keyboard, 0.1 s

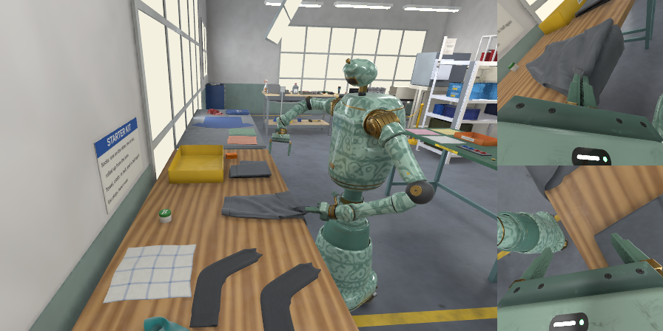R 210 541 1640, -11 90 -42, -97 -1 23, 110. L 313 679 1166, -72 31 62, 63 67 40, 3. Base. Camera 1518, 1 36 93, 100 -2 0

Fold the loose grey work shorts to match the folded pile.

L> d1 f5 w3 z2
